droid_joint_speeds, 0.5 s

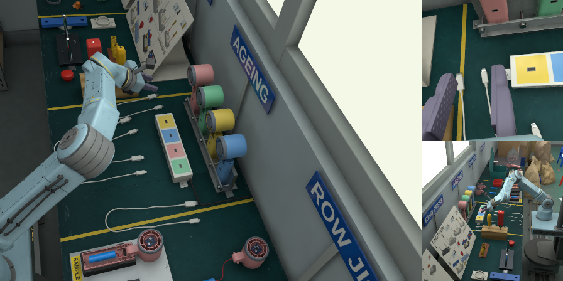R joints -5 50 71 89 97 -84 119, 605 399 151, 83 10 -55, 11 -99 -1, 37. Torso joints 345. Base. Camera 365 -483 1033, 31 56 -77, 94 -30 16

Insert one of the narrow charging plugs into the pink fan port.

[-0.06, 0.15, -0.16, 0.16, -0.23, 0.02, 0.30, 0.49, -0.002, 0.000, 0.000, 0.000]
